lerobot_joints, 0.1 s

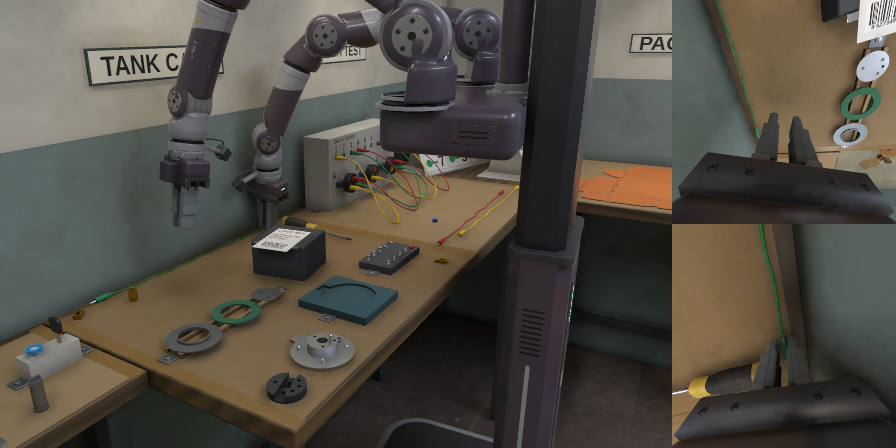R joints -21 81 5 68 -22 23 137, 525 -42 16, 12 -10 -99, 99 -10 13, 15. L joints 12 41 35 80 -25 20 80, 477 310 135, 6 16 -98, -93 37 0, 18. Torso joints 841. Base. Camera -241 1070 468, 43 -84 -32, -89 -45 -2
{"right_j1.pos": -21.3, "right_j2.pos": 80.9, "right_j3.pos": 5.1, "right_j4.pos": 68.0, "right_j5.pos": -21.6, "right_j6.pos": 22.8, "right_j7.pos": 137.1, "right_grip.pos": 15, "left_j1.pos": 11.9, "left_j2.pos": 41.0, "left_j3.pos": 34.9, "left_j4.pos": 80.0, "left_j5.pos": -24.8, "left_j6.pos": 20.3, "left_j7.pos": 79.7, "left_grip.pos": 20, "t1.pos": 841.2, "forward.pos": 0.0, "left.pos": 0.0, "turn_left.pos": 0.0}

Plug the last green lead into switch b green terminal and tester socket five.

{"right_j1.pos": -20.8, "right_j2.pos": 83.0, "right_j3.pos": 3.1, "right_j4.pos": 65.9, "right_j5.pos": -14.8, "right_j6.pos": 27.2, "right_j7.pos": 129.8, "right_grip.pos": 15, "left_j1.pos": 11.9, "left_j2.pos": 41.0, "left_j3.pos": 34.9, "left_j4.pos": 80.0, "left_j5.pos": -24.8, "left_j6.pos": 20.3, "left_j7.pos": 79.7, "left_grip.pos": 20, "t1.pos": 841.2, "forward.pos": -0.1, "left.pos": -0.2, "turn_left.pos": 0.0}
